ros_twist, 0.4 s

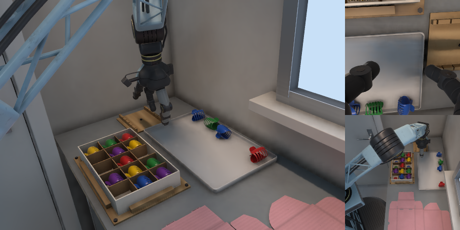R 789 92 92, 8 4 -100, 58 81 8, 69, tips 0 -47 176, 30 124 158, 0 45 178, -30 124 157. Base. Camera 47 -392 527, 77 45 -46, 47 -88 -8

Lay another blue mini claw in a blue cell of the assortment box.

twist: {linear: {x: 0.237, y: -0.132, z: -0.013}, angular: {x: -0.12, y: -0.01, z: -0.13}}
gripper: {position: 0.069}
thumb: {thumb_x: 0.000, thumb_y: 0.000, thumb_z: 0.000}
index: {index_x: 0.000, index_y: 0.000, index_z: 0.000}
middle: {middle_x: 0.000, middle_y: 0.000, middle_z: 0.000}
ring: {ring_x: 0.000, ring_y: 0.000, ring_z: 0.000}
cmd_vel: {linear: {x: 0.000, y: 0.000}, angular: {z: 0.000}}
